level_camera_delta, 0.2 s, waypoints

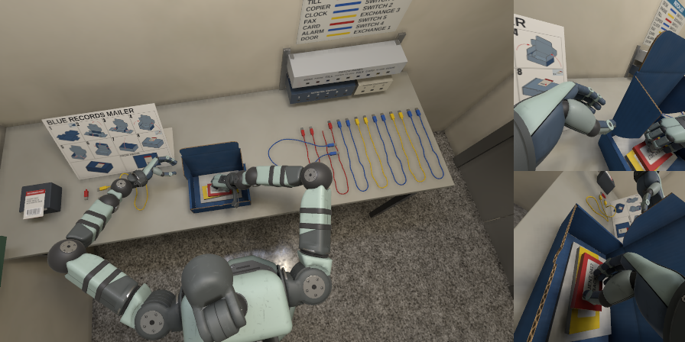R -149 1182 368, -2 100 1, -94 -2 34, 30, tips 13 18 105, 18 61 105, 3 61 105, -11 61 102. L -326 1074 421, 88 46 5, 6 0 -100, 31, tips 12 -17 104, 18 -60 105, 4 -61 105, -10 -61 102. Base. Camera 2084, 0 94 35, 100 0 0

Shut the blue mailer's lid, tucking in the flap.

R501509499498501501496t500504500i500500500m500501499r500500500 L501501501500501501499t500499500i500499500m500500500r500500500 B500500500
